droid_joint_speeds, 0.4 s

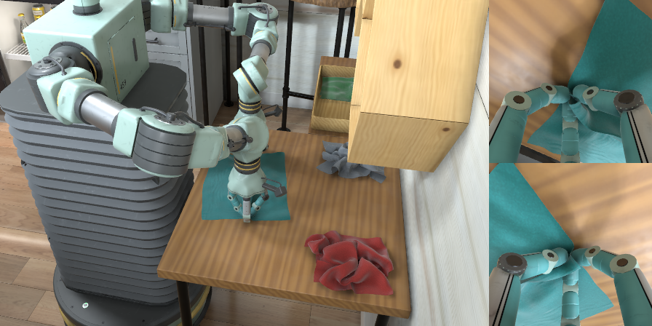R joints 98 36 -120 111 -115 76 14, 451 -179 13, 1 0 -100, -77 -64 -1, 4, tips 0 -12 144, 8 5 143, -8 4 143. L joints 82 25 -99 115 -132 98 41, 407 69 13, 0 0 -100, 94 -35 0, 3, tips 0 12 144, 8 -4 143, -7 -4 143. Torso joints 262. Base. Camera 622 -1022 846, -16 77 -62, 98 21 0

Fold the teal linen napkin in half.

[0.00, -0.01, 0.00, 0.00, 0.00, 0.00, 0.01, 1.00, 0.000, 0.006, -0.002, -0.003, -0.002, 0.001, 0.000, 0.000, 0.000, 0.00, -0.01, 0.00, -0.01, 0.00, 0.00, 0.00, 1.00, 0.000, -0.005, -0.001, -0.004, 0.003, 0.000, 0.005, 0.003, 0.000, 0.000, 0.000, 0.000, 0.000]
